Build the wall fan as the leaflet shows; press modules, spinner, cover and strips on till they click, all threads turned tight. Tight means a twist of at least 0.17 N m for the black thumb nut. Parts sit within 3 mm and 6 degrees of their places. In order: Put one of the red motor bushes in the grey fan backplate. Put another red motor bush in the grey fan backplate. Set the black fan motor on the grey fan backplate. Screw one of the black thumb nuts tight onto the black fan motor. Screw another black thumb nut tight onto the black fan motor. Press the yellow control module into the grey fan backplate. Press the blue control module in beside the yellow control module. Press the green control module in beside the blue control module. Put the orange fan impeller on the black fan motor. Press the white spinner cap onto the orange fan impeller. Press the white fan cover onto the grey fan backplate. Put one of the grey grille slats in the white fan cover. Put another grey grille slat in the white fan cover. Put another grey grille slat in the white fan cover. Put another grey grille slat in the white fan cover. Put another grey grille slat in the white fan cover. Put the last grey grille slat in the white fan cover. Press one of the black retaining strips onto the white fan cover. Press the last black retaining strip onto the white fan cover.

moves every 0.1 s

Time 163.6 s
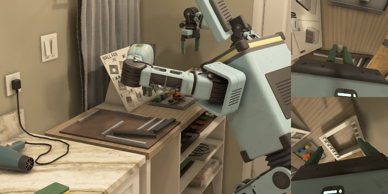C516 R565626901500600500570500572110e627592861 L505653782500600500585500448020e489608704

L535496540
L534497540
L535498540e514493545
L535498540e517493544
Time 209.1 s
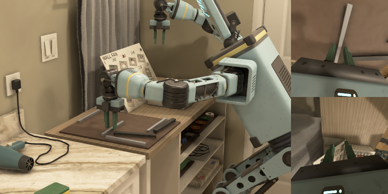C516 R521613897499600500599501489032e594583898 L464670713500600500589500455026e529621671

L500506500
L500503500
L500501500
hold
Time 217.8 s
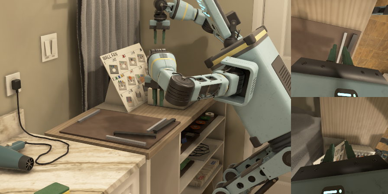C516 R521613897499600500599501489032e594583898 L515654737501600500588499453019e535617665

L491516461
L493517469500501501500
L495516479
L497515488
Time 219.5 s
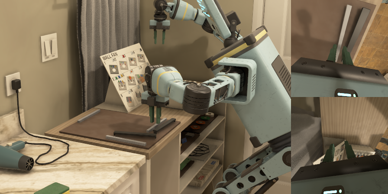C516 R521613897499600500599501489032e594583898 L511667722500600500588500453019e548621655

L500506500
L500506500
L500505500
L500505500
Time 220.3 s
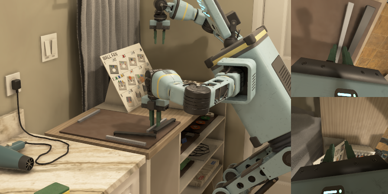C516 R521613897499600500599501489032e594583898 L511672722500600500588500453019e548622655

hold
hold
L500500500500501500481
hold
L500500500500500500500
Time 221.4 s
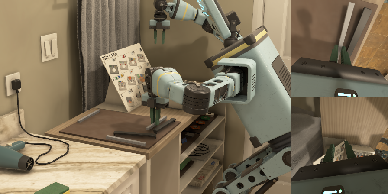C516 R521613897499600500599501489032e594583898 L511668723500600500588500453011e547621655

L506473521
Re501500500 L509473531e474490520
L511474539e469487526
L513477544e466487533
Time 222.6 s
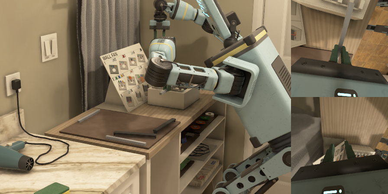C516 R521613897500600500599500489032e594583898 L527645777500600500588499453011e513606703

L514495549
L514496549
L514497549
L514499547
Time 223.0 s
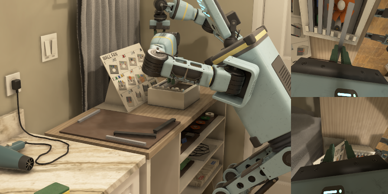C516 R521613897499600500599501489032e594583898 L533643799500600500588499453011e510602726

L514502545500499500500e505495546
L512505540e507495540
L509507532
L506510521
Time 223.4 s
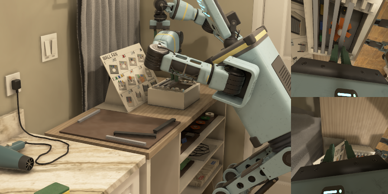C516 R521613897499600500599501489032e594583898 L538645816501600499589499454011e513600744

L504512512
L502508505
L500503501
hold
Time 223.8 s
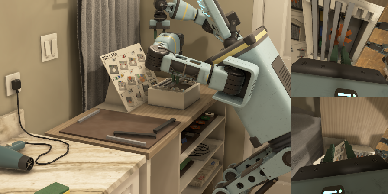C516 R521613897499600500599501489032e594583898 L539648819501600500589499454011e513602747

hold
hold
L500501500501500500500
L501502500502500500500
L501503500503500499500
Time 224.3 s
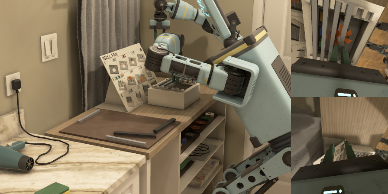C516 R521613897499600500599501489032e594583898 L539649819501600502589500454011e513603746

L500504500503500498500
L500505500
L500505500
L500503499
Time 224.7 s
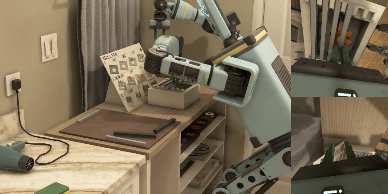C516 R521613897499600500599501489032e594583898 L539651819502600504589500454011e512604745

L499502498
L499502499499500501500
L499503500498500501500
L500504500497500501500
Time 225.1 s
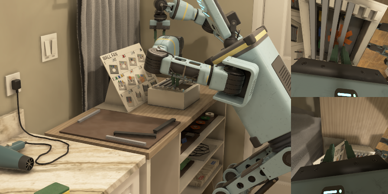C516 R521613897499600500599501489032e594583898 L539652819501600502589500454011e512605745

L500503500497500501500
L500502500
hold
hold
L500500500
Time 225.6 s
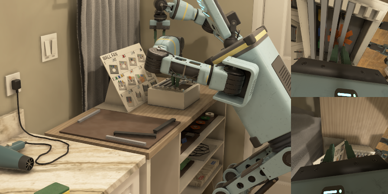C516 R521613897499600500599501489032e594583898 L539653819500600500589500454011e513605747

L500500500500500500510
L500500500500500500504
hold
hold
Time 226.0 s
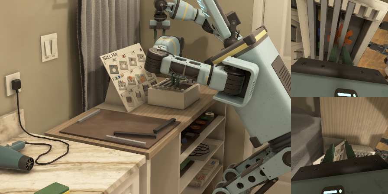C516 R521613897499600500599501489032e594583898 L539653819500600500589500454015e513605747

hold
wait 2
L500491500
L500481499501499500511
L497476493501498501500
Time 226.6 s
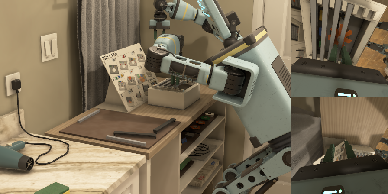C516 R521613897499600500599501489032e594583898 L539649819500600500589500454020e513603746

L493476484500495500500e500485484
L488484470500490500500e496490467
L483493457500486500500e494497455
L481499450499484500500e495501448
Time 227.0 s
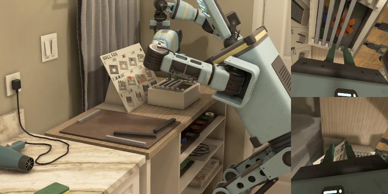C516 R521613897499600500599501489032e594583898 L534642807500600501594501467026e512599733

L481500450499484500500
L481502451500484499500
L481503451500484499500
L481504451499484500500e509506448
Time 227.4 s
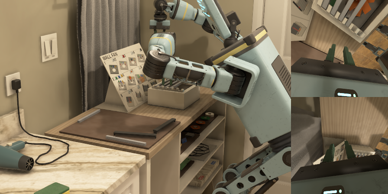C516 R521613897499600500599501489032e594583898 L526642785500600501600500491026e512602709

L481504451499484500500
L481504451499484500500
L481505451499484500500
L481505451500485500500
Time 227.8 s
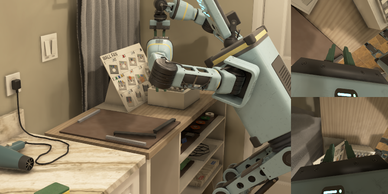C516 R521613897499600500599501489032e594583898 L518644763500600501599500516026e519606687

L480505451500485500500
L481505451499484500500e526510461
L481506451499484500500e528508464
L481506451499484500500
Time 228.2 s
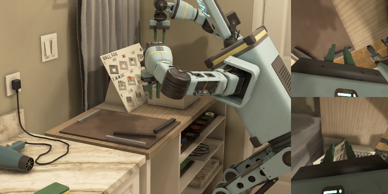C516 R521613897499600500599501489032e594583898 L510647742500600501592500538026e531611669

L481507451500484500500
L481508451500484500500
L481508451499484500500
L481508451499484500500
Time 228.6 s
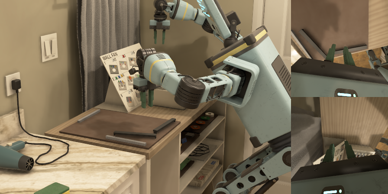C516 R521613897499600500599501489032e594583898 L502650720500600501580499560026e543617658

L480509451499484501500
L481510452499485501500
L481511452500485500500
L482512453500485500500
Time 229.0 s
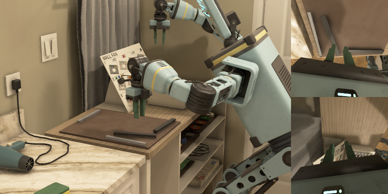C516 R521613897499600500599501489032e594583898 L493654699500600501564499577026e552620652

L483513455499485500500
L485513462499488500500
L488514469499490501500
L492514479499493501500
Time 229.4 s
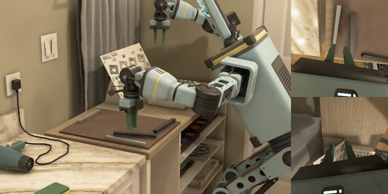C516 R521613897499600500599501489032e594583898 L487660682500600501548499587026e556621650

L495513487500496500500
L497508494500498500500
hold
hold
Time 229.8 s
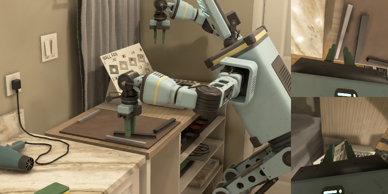C516 R521613897499600500599501489032e594583898 L486664678500600500545499589026e556621650

hold
L500505501
L500510502
L500513502500501500500
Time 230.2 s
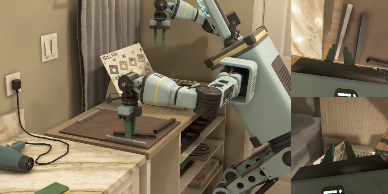C516 R521613897499600500599501489032e594583898 L486666679500600500545500589026e557621650

L500514501
L500512501
L500510501
L500506500
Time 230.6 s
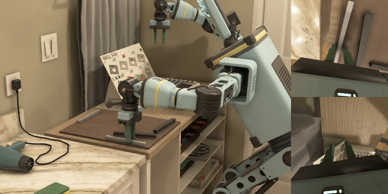C516 R521613897499600500599501489032e594583898 L486671679500600500546500589026e557622650

L500503500
hold
hold
L500500500500500500474
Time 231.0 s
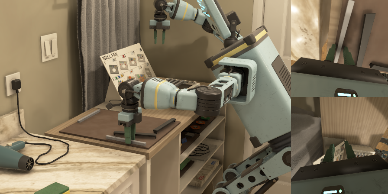C516 R521613897499600500599501489032e594583898 L486672679500600500546500589026e557622650

hold
hold
hold
hold
hold
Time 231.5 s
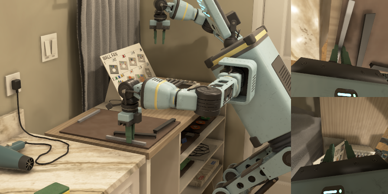C516 R521613897499600500599501489032e594583898 L486672679500600500546500589011e557622650

L501492503500501500500
L503483507499503500500
L507479518500506500500
L512479529500509500500
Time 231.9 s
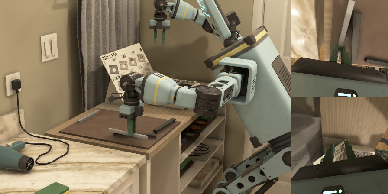C516 R521613897499600500599501489032e594583898 L488665685500600500551500586011e556621650

L517480538500513500500
L520482545500515500500
L521484548500516499500
L521486549501516499500
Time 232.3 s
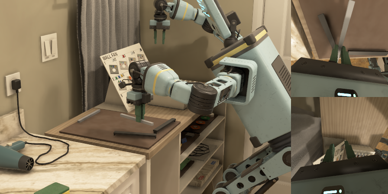C516 R521613897499600500599501489032e594583898 L496657704500600499569501572011e552620652

L522488550501516499500
L522490550501516499500
Re499500500 L522490550500517500500e474493518
L522491549500517500500e472491522
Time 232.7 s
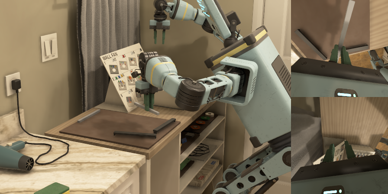C516 R521613897499600500599501489032e594583898 L506653726499600499585501552011e542618659

L522491549501516500500e471491527
L522492550501516499500e469491531
L522493550500516499500e468490535
L522493550500517500500
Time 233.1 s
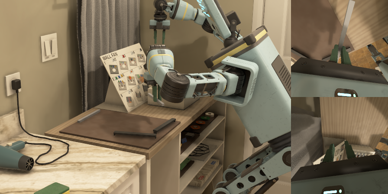C516 R521613897499600500599501489032e594583898 L515649748500600499595501530011e528614672

L522494550501517500500
L522495550501517499500
L522495550501516499500e476490551
L522495550501516500500e480489551
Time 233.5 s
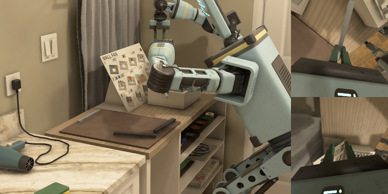C516 R520613897499600500599501489032e594582899 L525647770500600500600500505011e516610692

L522495550501516500500e484489553
L522496550500517500500e487492556
L522497550500517500500e492491558
L522498550501517500500
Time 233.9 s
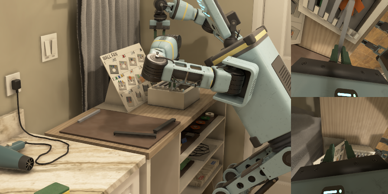C516 R521613897499600500599501489032e594583898 L534645792500600499598500480011e510606717

L521499549501516500500
L520500547501515500500
L518503541501513500500
L515504533501511500500
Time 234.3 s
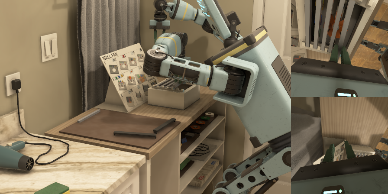C516 R521613897499600500599501489032e594583898 L543646811500600500591500459011e511605740

L510507523500508500500
L507509515500505500500e503501514
L503506507
hold
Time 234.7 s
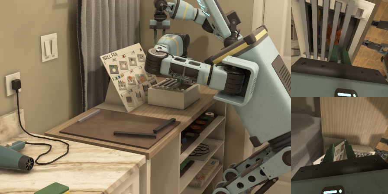C516 R521613897499600500599501489032e594582898 L545648816500600500589500453011e512606747

L500501500
hold
hold
L500501499501500500500
L499502498502500499500
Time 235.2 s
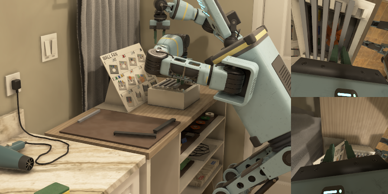C516 R521613897499600500599501489032e594583899 L545649816500600501589500453011e512606747

L499503498503500498500
L499504499503500498500
L500505500
L500504500
